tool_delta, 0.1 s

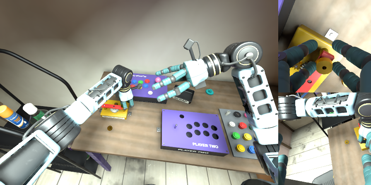R 66 301 283, -89 45 -4, 19 44 88, 112, tips 19 -66 131, 19 66 131, -19 66 131, -19 -66 131. L -70 599 409, 0 100 -1, 41 -1 -91, 19, tips 19 18 131, 19 -17 131, -19 -19 131, -19 18 131. Base. Head -7 50. Camera 681, 0 77 64, 100 0 0

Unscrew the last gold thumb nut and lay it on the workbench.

R500500500 L497488500501501420500t500500500i500500500m500508498r500492497 B500500500
